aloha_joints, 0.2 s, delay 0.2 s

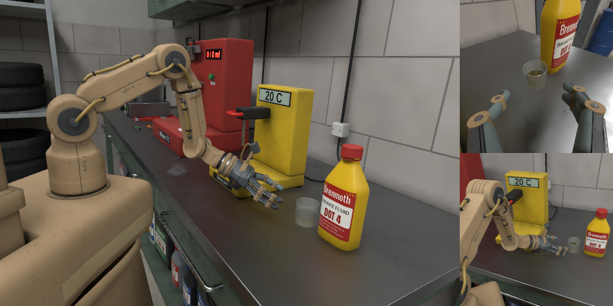R joints 43 53 116 68 -68 100, 263 -390 946, 3 -91 -42, -100 -3 0, 77, tips 0 -46 123, 10 45 124, -10 45 124. Torso joints 491. Camera -411 -453 1244, 92 25 -29, 28 -96 4
[0.753, 0.929, 2.027, 1.188, -1.185, 1.739, 0.73, 0.000, -0.046, 0.123, 0.010, 0.045, 0.124, -0.010, 0.045, 0.124, 0.491]

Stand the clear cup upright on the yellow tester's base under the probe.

[0.725, 0.993, 1.953, 1.253, -1.207, 1.734, 0.73, 0.000, -0.046, 0.123, 0.010, 0.045, 0.124, -0.010, 0.045, 0.124, 0.491]
